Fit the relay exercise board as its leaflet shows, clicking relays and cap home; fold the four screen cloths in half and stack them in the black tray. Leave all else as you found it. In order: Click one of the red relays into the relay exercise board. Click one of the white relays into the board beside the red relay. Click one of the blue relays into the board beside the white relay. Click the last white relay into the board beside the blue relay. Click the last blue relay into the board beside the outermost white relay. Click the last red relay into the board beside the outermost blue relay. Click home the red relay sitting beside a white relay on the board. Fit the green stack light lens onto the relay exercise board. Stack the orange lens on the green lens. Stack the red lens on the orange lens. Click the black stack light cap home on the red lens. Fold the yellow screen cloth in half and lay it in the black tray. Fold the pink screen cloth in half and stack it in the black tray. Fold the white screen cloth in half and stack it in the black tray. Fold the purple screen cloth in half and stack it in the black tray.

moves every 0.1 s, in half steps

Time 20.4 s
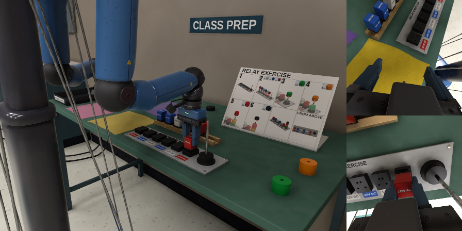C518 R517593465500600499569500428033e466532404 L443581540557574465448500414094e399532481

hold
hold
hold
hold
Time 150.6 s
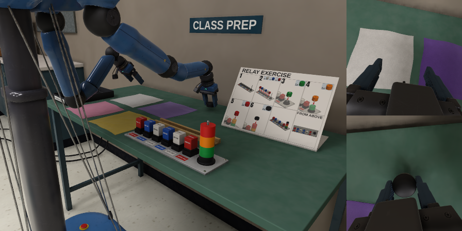C518 R556597608522594526577500436050e494532530 L448569637549574546569500427094e381576561

R500452500e498466498 L500452500e503460505
R500458500e498464500 L500458500e502460502
R498462500e498462500 L500460500e500460500
R498460500e500462500 L500460500e500460500
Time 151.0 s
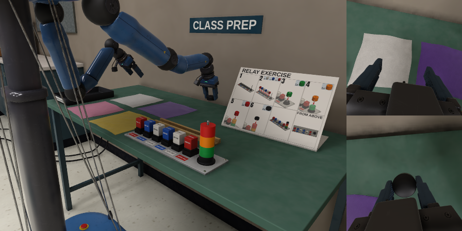C518 R556587608522594526577500436050e494524530 L448559637548574546569500427094e382567561

R500460500e500462500 L500462500e500460500
R500462500e500462500 L500464500e498462498
R500460500e500462500 L500460500e500460500
R500460500e500462500 L500460500e500460500
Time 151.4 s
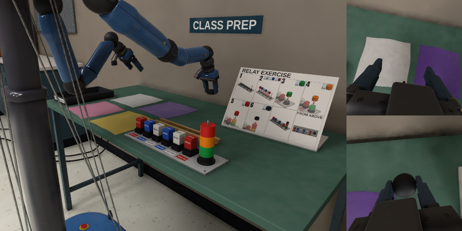C518 R556578608522594526577500436050e494515530 L448550637548574546569500427094e382558562

R500464500e500462500 L500462500e498460498
R500462500e500462498 L498462500e498460498
R500458500e500462498 L498460498e500460500
R500462500e500464498 L500462498e500462500
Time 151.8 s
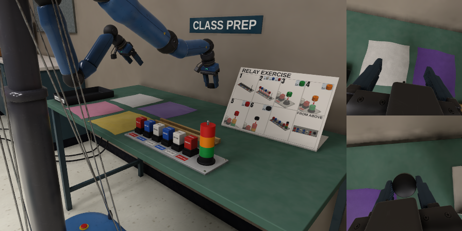C518 R556570608522594526577500436050e494507530 L448542637548574546569500427094e382550561

R500464500e498466498 L500462500e500462500
R500462500e498464498 L500462500e500462500
R500464500e500464498 L500464500e498462498
R498464500e500464498 L500466500e498462498
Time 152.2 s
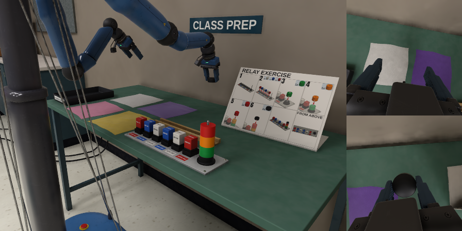C518 R556562608522594526577500436050e494498530 L448533637549574546569500427094e382542561

R498462498e498464498 L498462500e498462498
R500462500e500462500 L498462500e498460498
R500468500e500460500 L500468500e497462495
R500476500e500464500 L500478500e495468493
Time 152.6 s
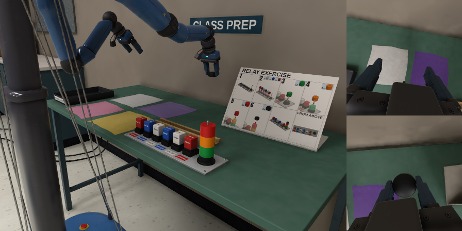C518 R556554608522594526577500436050e494490530 L448526637549574546569500427094e382533561

Re500480500 L500488498e497482495
hold
L500500500
hold
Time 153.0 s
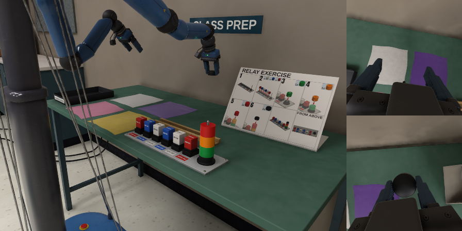C518 R556553608522594526577500436050e494487530 L448525637548574546569500427094e381531560

hold
R491498484500502500500
R479498465502504500500
R469502442502506500500
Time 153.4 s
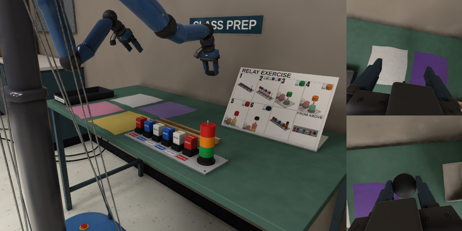C518 R554553604522594526576500435050e491495526 L448525637548574546569500427094e381531560

R462502429500508500500
R457502423500508500500
R455502423500508500500
R457504423498508500500
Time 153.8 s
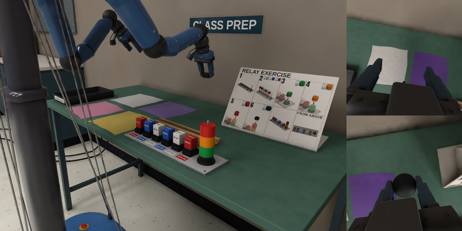C518 R545553588523594525572501431050e481513513 L448525637549574546569500427094e381531560

R459504424498508500500
R457504423500510500500
R457504423500510500500
R457504423500508500500
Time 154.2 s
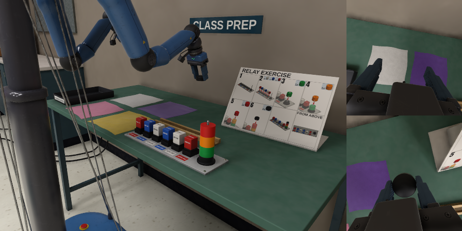C518 R536554572526594524568500426050e472523500 L448525637549574546569500427094e381531560

R457504423500508502500
R457504423498508502500
R457504423498508500500
R459504424500510500500
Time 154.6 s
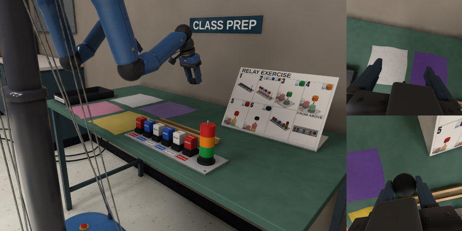C518 R527555555527594522563500422050e461529487 L448525637548574546569500427094e381531560

R459502424500510500500
R457502423500508500500
R457504423500508500500
R457504423498508500500
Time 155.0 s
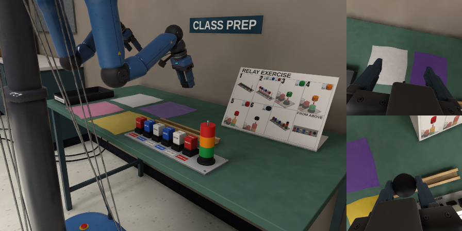C518 R517555538528594521558501418050e450533473 L448525637549574546569500427094e381531560

R457504423498508502500
R456504425500510502500
R458504426500510500500
R458502426500508500500
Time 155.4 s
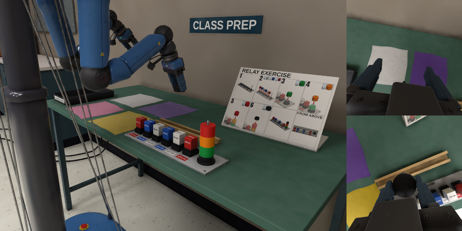C518 R508556521529594518552501415050e436532461 L448525637549574546569500427094e381531560

R458502426500508500500
R466502440500506500500
R476502458498504500500
R488502479
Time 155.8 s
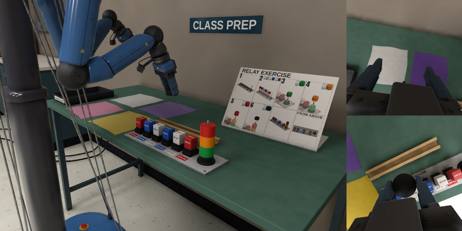C518 R500557508530594517548501412050e423529452 L448524636549574546569500427094e381531560

hold
hold
hold
hold
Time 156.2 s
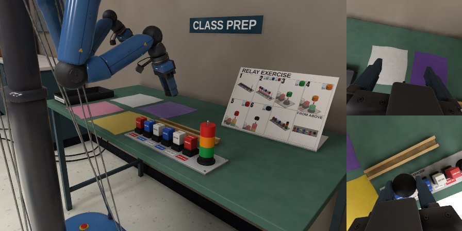C518 R500557508530594516548500412050e423528451 L448525637548574546569500427094e381531560

B499496500
B497489500
B495481500
B493473500
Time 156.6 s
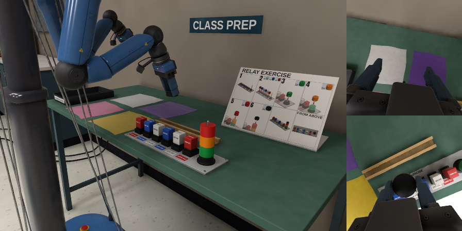C518 R501557504531594516548499412050e425528447 L450525634549574546569500427094e383531556

B491466500
B489461500
B488458500
B487455500
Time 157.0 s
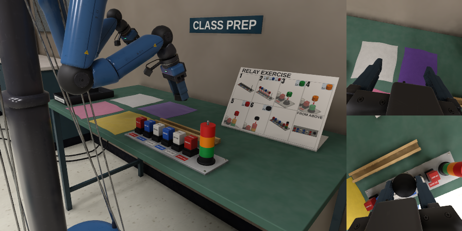C518 R511557488530594516548500412050e433528432 L459525617548574546569500427094e392531541

B487453500
B487453500
B487455500
B488458500
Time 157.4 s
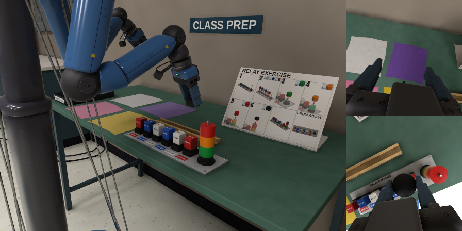C518 R520557469530594517548500412050e443528413 L469525599548574546569500427094e402531522

B490462500
B491467500
B492473500
B495481500
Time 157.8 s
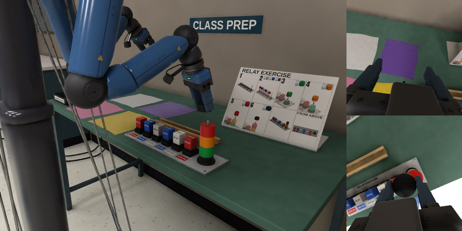C518 R528557455530594517548500412050e451528400 L476524584548574546569501427094e409531509

B497489500
hold
hold
R497498504
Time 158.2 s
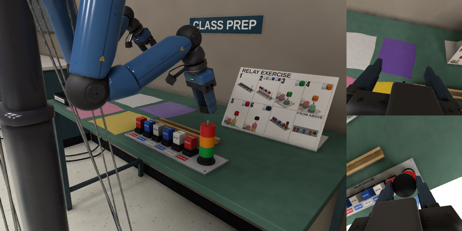C518 R529557453530594517548500412050e452528397 L477524582548574546569501427094e411531506

hold
hold
hold
R504504493
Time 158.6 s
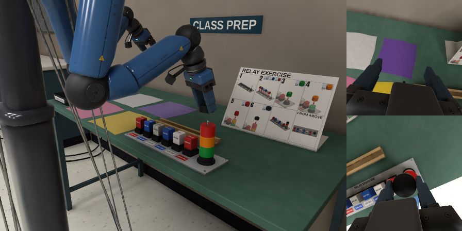C518 R529557453530594516548500412050e452528397 L477525583548574546569500427094e410531506

R504510491
R506518489
R507524487
R504522491
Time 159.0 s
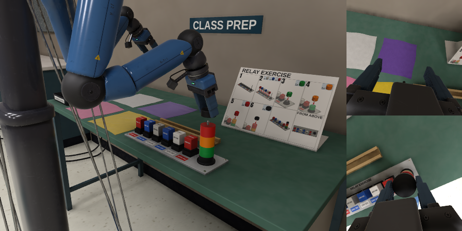C518 R531561451530594516548500412050e450528398 L477525583549574546569500427094e411531506

R501518496
hold
hold
hold
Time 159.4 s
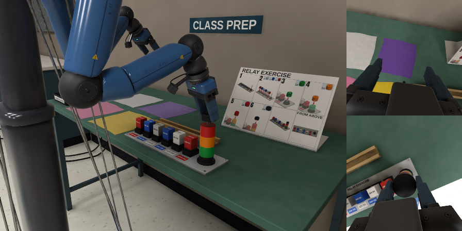C518 R531563450530594517548500412050e449527397 L477524582548574546569500427094e410531506

hold
R500502502
R499504504
R499504504
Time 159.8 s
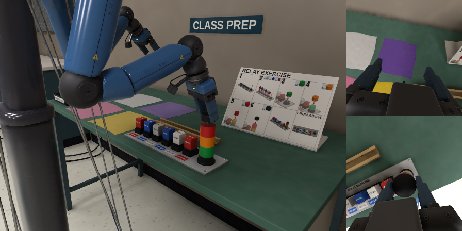C518 R531564451530594516548500412050e449527397 L477525583548574546569500427094e410531506

R500504500
R498504500
R498506500
R500506500
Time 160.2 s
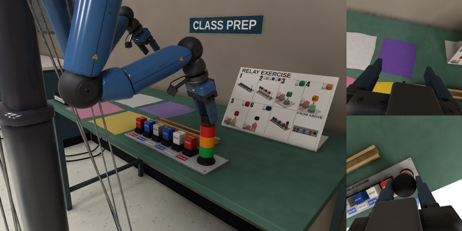C518 R530565451530594516548500412050e449527397 L477525583548574546569500427094e411531506

R500506500
R500508500
R502506500
R502502500
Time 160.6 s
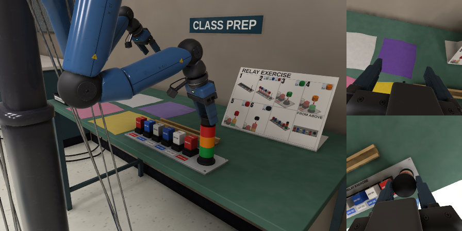C518 R530566451530594516548500412050e448527397 L477525582548574546569500427094e410531506

hold
hold
R500500500500500498494
hold
R500502500
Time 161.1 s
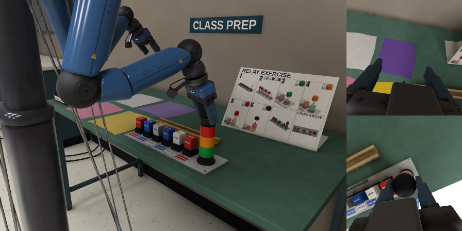C518 R530566451531594517548500412050e448527396 L477525582549574546569500427094e410531506

hold
hold
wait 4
R502502500
hold
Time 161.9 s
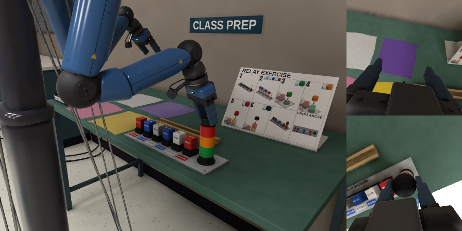C518 R530567451531594516548500412049e448527396 L477525582549574546569500427094e411531506

R500502500
R500504500
R502506500
R502504500
